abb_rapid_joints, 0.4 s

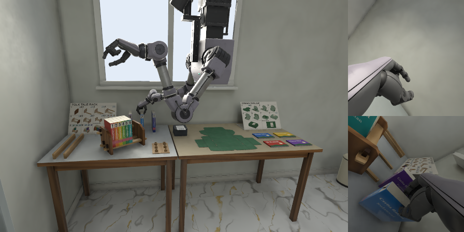R joints -12 40 95 18 -45 8, 437 -543 964, 3 -28 -96, 100 0 4, 22, tips 15 27 124, 22 64 126, 5 64 125, -11 40 64, -27 38 58. L joints 32 13 132 6 -75 0, 578 315 1442, 78 11 -62, -63 11 -77, 12, tips 15 -27 124, 22 -65 125, 5 -43 74, -11 -40 66, -27 -38 59. Torso joints 638. Base. Camera 449 1181 1438, -18 -94 -28, -98 18 2
T_ROB_R: MoveAbsJ [-11.7,39.7,94.9,17.7,-44.6,8.4], vmax, fine, tool0;
T_ROB_R: g_MoveTo 21.6;
T_ROB_R: Set_thumb [14.8,27.4,124.3];
T_ROB_R: Set_index [21.9,63.8,125.6];
T_ROB_R: Set_middle [5.0,64.2,124.8];
T_ROB_R: Set_ring [-11.3,40.1,64.0];
T_ROB_R: Set_little [-27.1,37.7,57.7];
T_ROB_L: MoveAbsJ [31.7,12.6,131.7,5.8,-74.8,0.0], vmax, fine, tool0;
T_ROB_L: g_MoveTo 12.2;
T_ROB_L: Set_thumb [15.4,-27.1,124.5];
T_ROB_L: Set_index [22.1,-65.4,125.5];
T_ROB_L: Set_middle [5.0,-43.1,73.9];
T_ROB_L: Set_ring [-11.3,-39.8,66.0];
T_ROB_L: Set_little [-27.0,-37.5,59.5];
Set_torso [638.2];
Set_base [0.0,0.0,0.0];

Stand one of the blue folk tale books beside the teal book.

T_ROB_R: MoveAbsJ [-13.8,43.2,101.0,18.8,-48.0,11.6], vmax, fine, tool0;
T_ROB_R: g_MoveTo 6.0;
T_ROB_R: Set_thumb [18.9,61.0,110.6];
T_ROB_R: Set_index [21.0,46.1,119.6];
T_ROB_R: Set_middle [5.0,50.7,118.4];
T_ROB_R: Set_ring [-11.4,40.0,59.7];
T_ROB_R: Set_little [-27.1,37.7,54.9];
T_ROB_L: MoveAbsJ [31.7,12.5,131.7,5.8,-74.7,0.0], vmax, fine, tool0;
T_ROB_L: g_MoveTo 12.5;
T_ROB_L: Set_index [22.1,-65.2,126.2];
T_ROB_L: Set_middle [5.0,-43.3,73.5];
T_ROB_L: Set_ring [-11.5,-39.7,65.4];
T_ROB_L: Set_little [-27.3,-37.4,58.8];
